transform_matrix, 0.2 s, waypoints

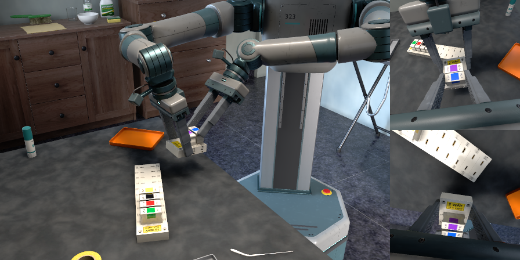R 643 -371 86, -16 19 -97, -77 -64 1, 70. L 608 -331 123, 48 -54 -70, -77 -64 -3, 47. Camera 1624 -192 614, -89 -13 -44, -13 99 -1
right matrix: 0.617 -0.770 -0.161 0.643 -0.748 -0.638 0.186 -0.371 -0.245 0.006 -0.969 0.086; gripper: 0.070
left matrix: 0.428 -0.768 0.476 0.608 -0.549 -0.640 -0.538 -0.331 0.718 -0.031 -0.695 0.123; gripper: 0.047

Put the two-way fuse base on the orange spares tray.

right matrix: 0.618 -0.768 -0.168 0.643 -0.741 -0.641 0.202 -0.369 -0.263 -0.001 -0.965 0.092; gripper: 0.059
left matrix: 0.413 -0.766 0.492 0.608 -0.552 -0.640 -0.535 -0.330 0.725 -0.051 -0.687 0.116; gripper: 0.037
